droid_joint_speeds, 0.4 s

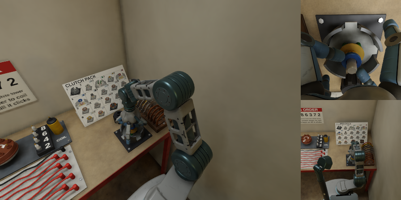R joints 82 -84 19 108 0 52 -39, 454 -147 927, 1 1 -100, 74 67 1, 39, tips 0 -29 127, 98 0 155, 0 29 128, -101 0 155. Torso joints 584. Base. Camera 4 107 1566, 57 -51 -64, -66 -75 0

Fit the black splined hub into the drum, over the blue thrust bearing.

[-0.02, 0.02, -0.08, -0.03, 0.00, 0.10, 0.00, 0.75, 0.000, 0.000, 0.000, 0.049, 0.000, -0.030, 0.000, 0.000, 0.000, -0.045, 0.000, -0.033, 0.000, 0.000, 0.000, 0.000]
